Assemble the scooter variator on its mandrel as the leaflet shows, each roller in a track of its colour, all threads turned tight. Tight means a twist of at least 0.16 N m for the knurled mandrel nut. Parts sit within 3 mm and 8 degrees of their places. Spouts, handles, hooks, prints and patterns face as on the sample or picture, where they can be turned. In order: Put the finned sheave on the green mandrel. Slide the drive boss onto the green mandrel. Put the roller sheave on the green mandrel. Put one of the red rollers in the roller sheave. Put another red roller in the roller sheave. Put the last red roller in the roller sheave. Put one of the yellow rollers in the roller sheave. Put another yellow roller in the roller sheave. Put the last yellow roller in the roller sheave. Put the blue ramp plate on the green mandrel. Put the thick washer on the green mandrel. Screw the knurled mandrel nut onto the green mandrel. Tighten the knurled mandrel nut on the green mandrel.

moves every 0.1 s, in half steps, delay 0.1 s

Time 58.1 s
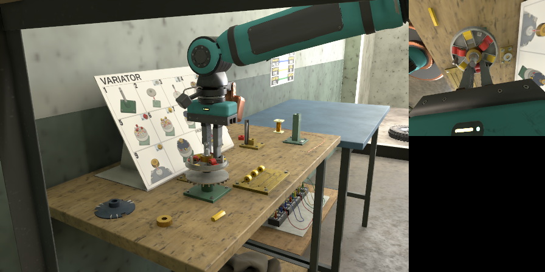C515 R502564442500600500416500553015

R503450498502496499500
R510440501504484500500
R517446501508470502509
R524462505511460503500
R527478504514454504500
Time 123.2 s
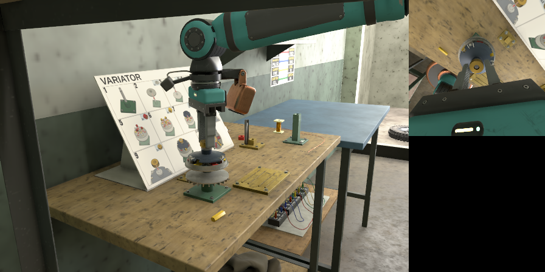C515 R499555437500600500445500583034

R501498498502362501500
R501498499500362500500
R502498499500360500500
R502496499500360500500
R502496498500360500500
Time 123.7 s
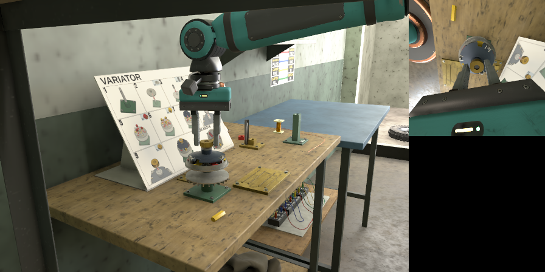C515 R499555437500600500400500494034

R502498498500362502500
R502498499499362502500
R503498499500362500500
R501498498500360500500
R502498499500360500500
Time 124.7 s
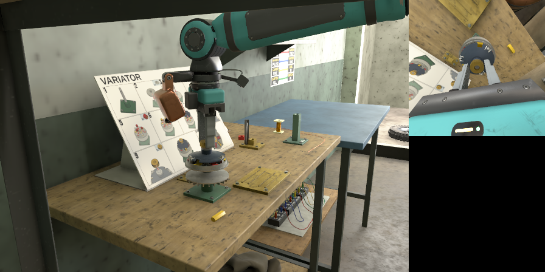C515 R499555436500600500554500416034

R501496498500368500492
R501498499500406500500
R502498499500450500500
hold
hold
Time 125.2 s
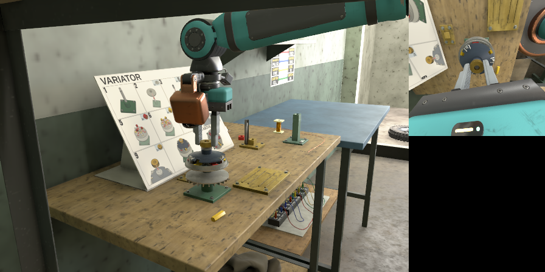C515 R499555436500600501593500463029

R502498499500500500497
R502498499500500500497
R502498499500500500497
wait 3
R502498499500546500500
R502498499498592501500
R502498499498626501500
R502498499500634500500
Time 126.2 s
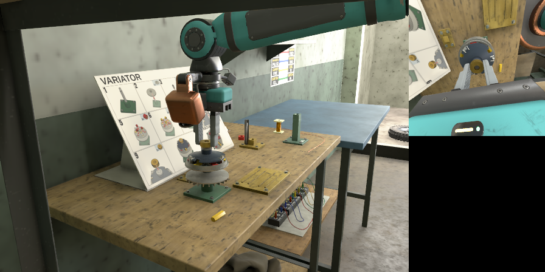C515 R499555436500600500577500436029

R501498499500638500500
R501498498500638500500
R503498499500638500500
R502498500500638500500
R502498500500638500500
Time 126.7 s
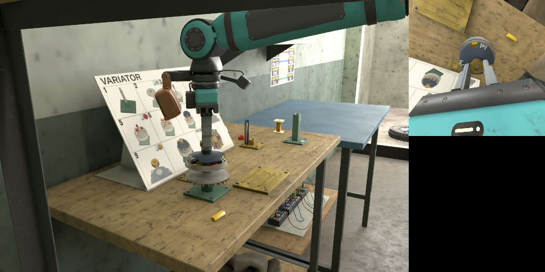C515 R499555436500600500475500403029

R502498500500638500500
R502498499500638500500
R503498500500638500500
R502498501500638500500
R502498501500638500500
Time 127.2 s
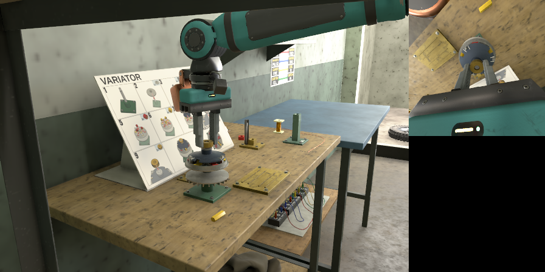C515 R499555436500600500408500462029

R502498501500638500500
R502498500500638500500
R502498502500638500500
R503498501500636500500
R503498501502636499500
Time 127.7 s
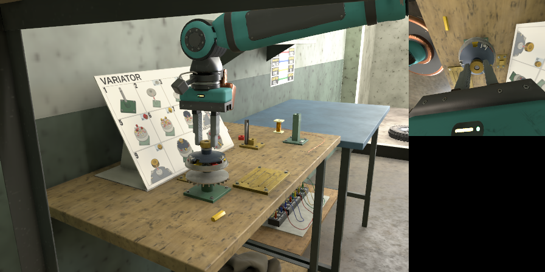C515 R499555436499600500420500560029

R503498500501638499500
R503498500500638500500
R504498500500632500500
R504498501498598500500
R504498500500558500505
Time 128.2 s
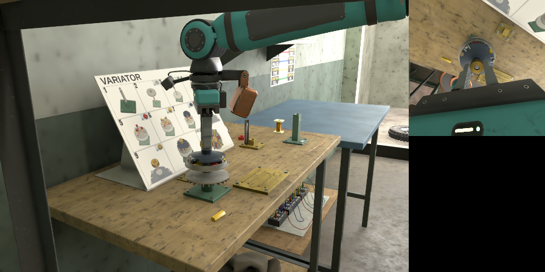C515 R499555436499600500513500599029

R504498499500526500500
hold
hold
R502498500500492498500
R502498500500452500500
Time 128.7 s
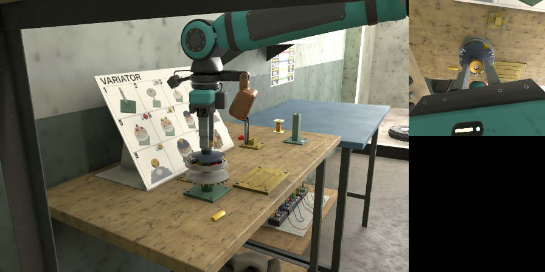C515 R499555436500600500525500597034

R501498498500410500500
R502498498500378500500
R502498498500364500500
R500498500500360500500
R501496498500360500500
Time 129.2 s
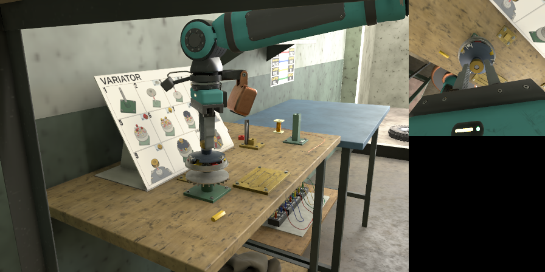C515 R499556436500600500453500588034

R501496498502362501500
R501498499501362501500
R502498499501360502500
R502498499500360500500
R502498500500360500500
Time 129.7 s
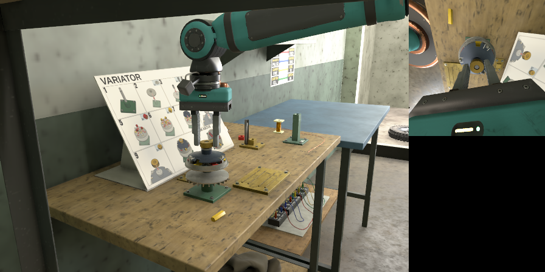C515 R499555436500600500400500504034

R502498498500362500500
R502498499500362500500
R503496499500360500500
R501496498500360500500
R502498499498360501500
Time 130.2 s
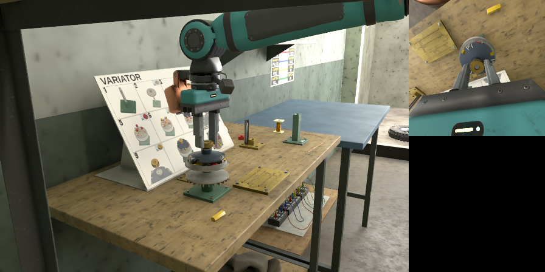C515 R499555436500600500446500416034

R502498499499362503500
R502498499501362502500
R502498498500360500500
R502498498500368500492
R503498499500406500500
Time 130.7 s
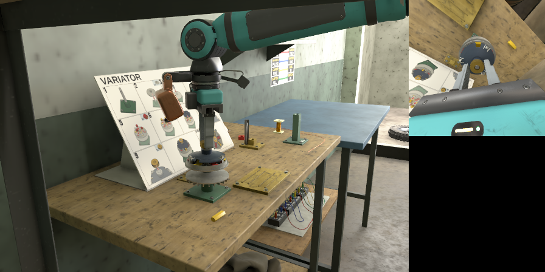C515 R499555436500600500554500416029

R503498499500450500500
hold
hold
hold
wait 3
R501498499500546500500
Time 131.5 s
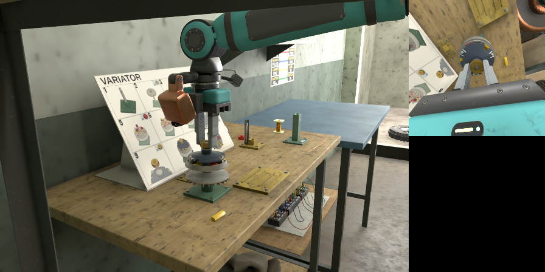C515 R499555436500600500571500429029

R501498499500592500500
R503498500500626500500
R503498499500634500500
R503498499500636500500
R502498500500638500500
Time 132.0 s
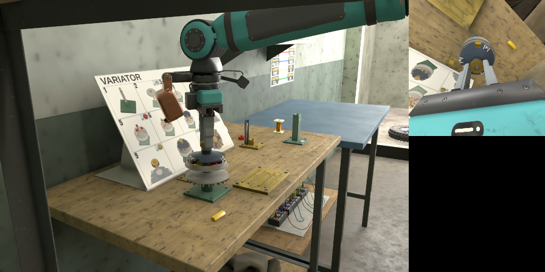C515 R499555436500600500506500400029

R502498500500638500500
R502498500500638500500
R502498499500638500500
R503498500500638500500
R503498500500638500500
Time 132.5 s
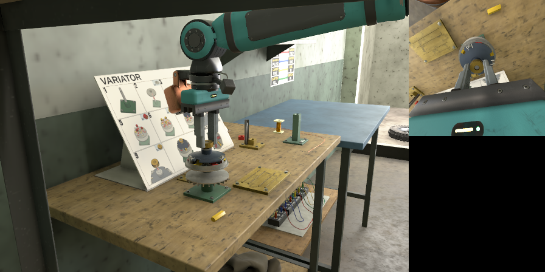C515 R499556436500600500412500452029

R502498501500638500500
R502498501500638500500
R502498500500638500500
R502498500500638500500
R503498501500638500500
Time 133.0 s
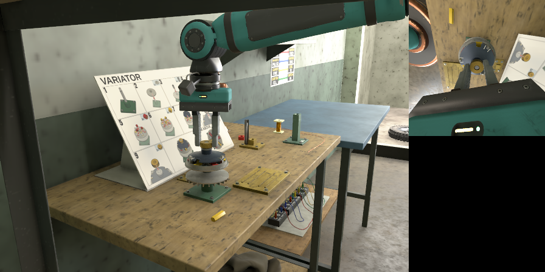C515 R499556436500600500409500542029

R503498501500638500500
R503498500500638500500
R503498500500638500500
R503498499500630500500
R504498501500598500500
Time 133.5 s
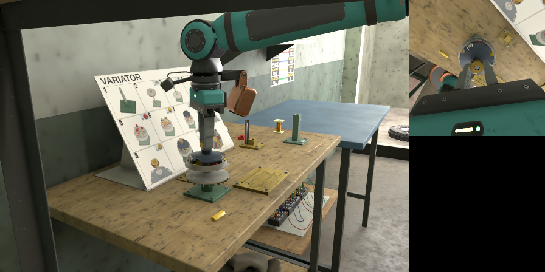C515 R499556436499600500489500599029

R504498500500558500510
R504498499500526500505
hold
hold
R500498500500492500500
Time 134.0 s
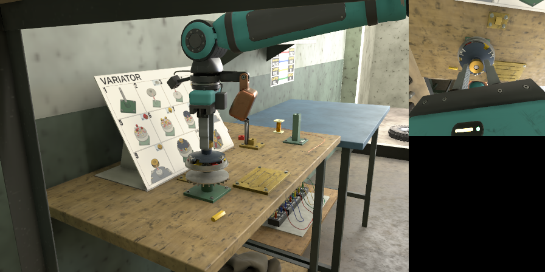C515 R499556436499600500525500597034

R500496500500454500500
R501496498500410500500
R502498498500378500500
R502498498500364500500
R502498498500360500500
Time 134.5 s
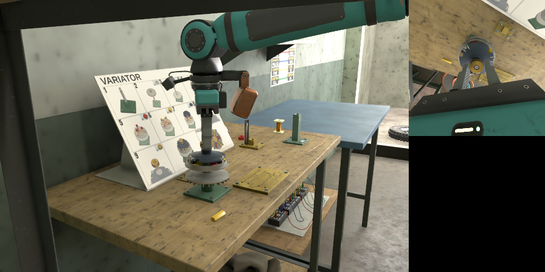C515 R499556436500600500473500596034

R503498499502360501500
R503498499502360501500
R501498499501362501500
R502498499500362500500
R502498499500362500500
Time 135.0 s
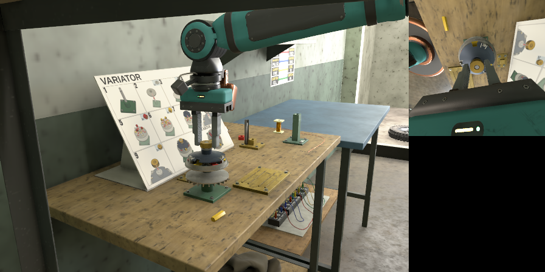C515 R499556436500600500403500525034

R502496500500360500500
R502496498500360500500
R501498498502360501500
R501498498501360503500
R501498498499360502500
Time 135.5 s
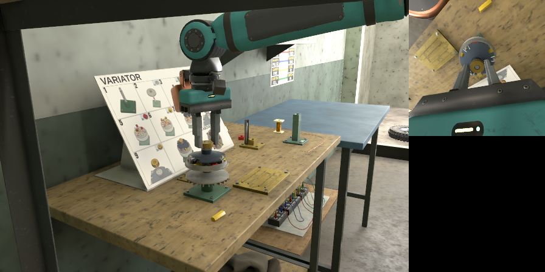C515 R499556436500600500430500429034

R502498499500362500500
R502498499500362500500
R502498499500362500500
R502496500500360500500
R502498498500360500500
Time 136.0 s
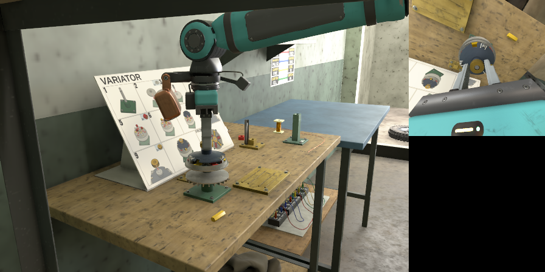C515 R499556436500600500525500403034

R503498499500360500500
R501498498500368500491
R501498499500406500500
hold
R502498499500484500500
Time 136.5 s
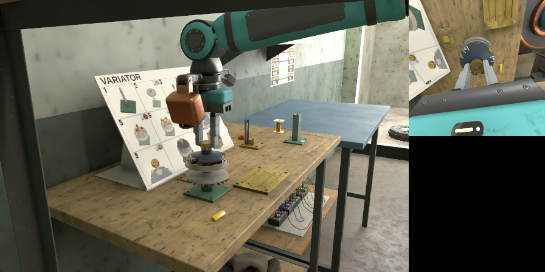C515 R499556437500600500592500460028

hold
R502498499500500500495
hold
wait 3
R502498499500546500500
R502498499500590500500
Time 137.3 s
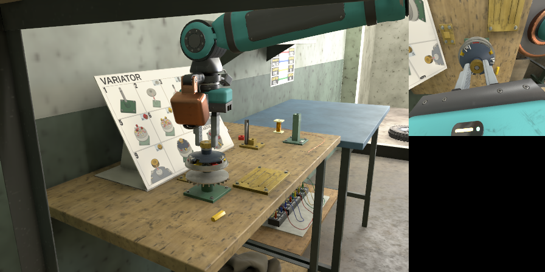C515 R499556436500600500587500451028

R502498499500624500500
R502498499500634500500
R501498499500636500500
R501498498500638500500
R501498498500638500500
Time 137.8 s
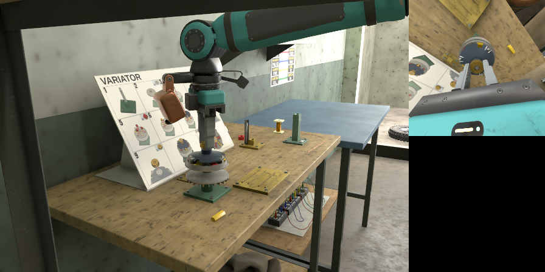C515 R499556436500600500506500400028

R500498500500638500500
R502498500500636500500
R502498500500636502500
R500498500501638502500
R501498502500638500500
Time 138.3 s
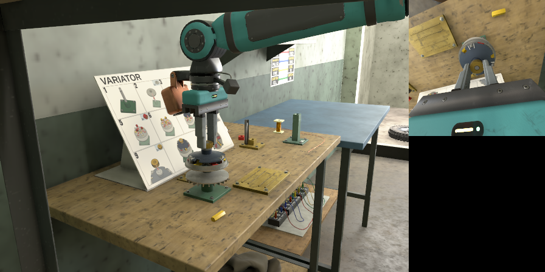C515 R499556436500600500424500435028

R502498501500638500500
R502498501500636500500
R502498501502626501500
R502498500500614500500
R502498502500600500500
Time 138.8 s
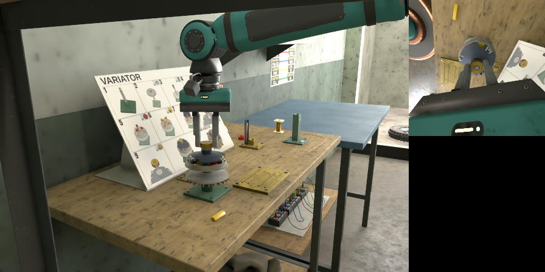C515 R499556436500600500403500525028

R502498501500586500500
R503498501500572500500
R502498499500558500500
R502498499500538500500
hold
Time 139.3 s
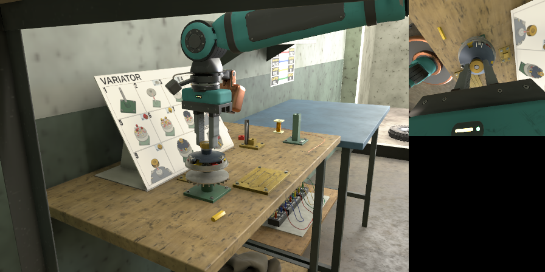C515 R499556437500600500429500570028

hold
hold
hold
R501498499500512500500
R501498499500522500500
R501498499500528500500
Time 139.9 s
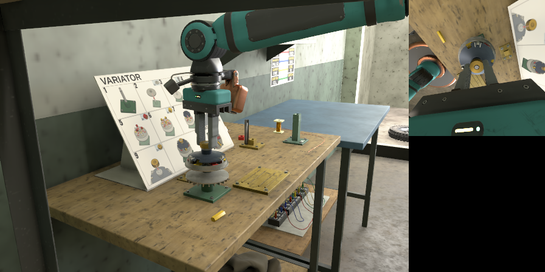C515 R499556436500600500433500574028

R501498499500524500500
R501498498500516500500
hold
R501498498500506500500
hold
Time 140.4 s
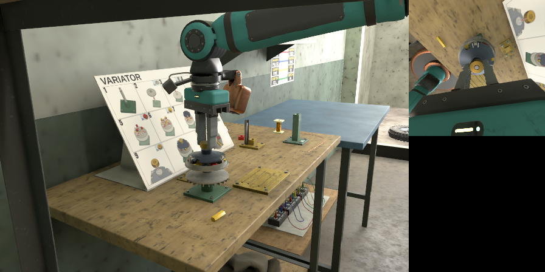C515 R499556436500600500440500580028

hold
hold
R503498500500502500517
hold
hold
hold
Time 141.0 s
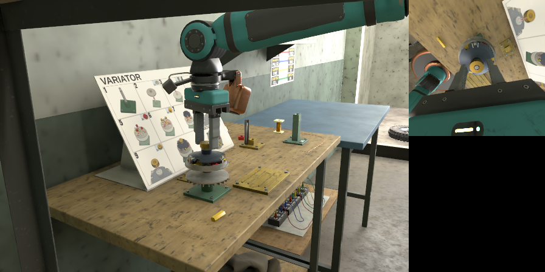C515 R499556436500600500441500581045

R501486498
R501468498
R505444496502494501500
R512422494502484501500
R521414488500474500500
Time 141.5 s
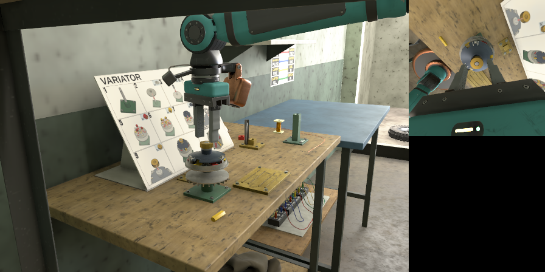C515 R500546436500600500437500578045

R525416487500466500500
R527430486500462500500
R524440487500464500500
R522452488500472500500
R516464492500480500500
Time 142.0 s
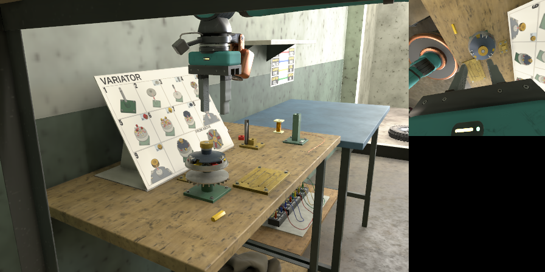C515 R505534434500600500421500561045

R511476494500486500500
hold
R503494498
hold
hold
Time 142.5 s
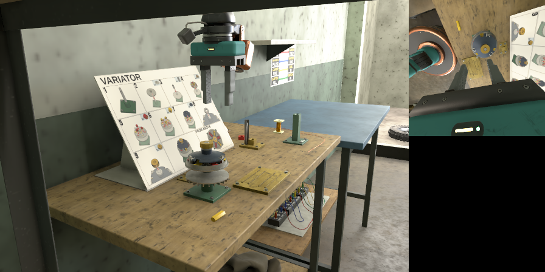C515 R506531433500600500417500556045

R502498499
hold
hold
hold
hold
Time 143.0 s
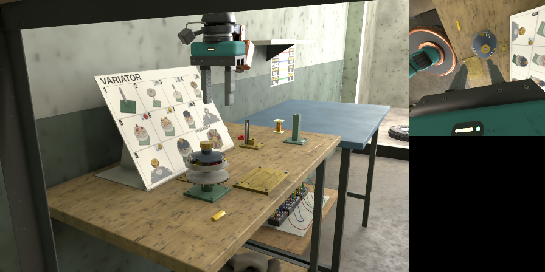C515 R506531433500600500417500556045

done
